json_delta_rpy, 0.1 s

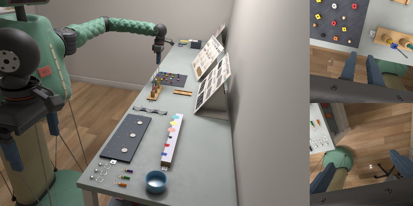R 508 -538 1191, 0 0 -100, 0 -100 0, 110. L 539 600 1028, 0 0 -100, -1 -100 0, 22. Base. Camera 834 -859 1526, -18 86 -48, 97 23 4

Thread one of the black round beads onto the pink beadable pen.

{"right": {"position": {"x": 0.3, "y": 0.0, "z": -0.2}}, "left": {"position": {"x": -2.5, "y": 19.2, "z": -12.0}}}
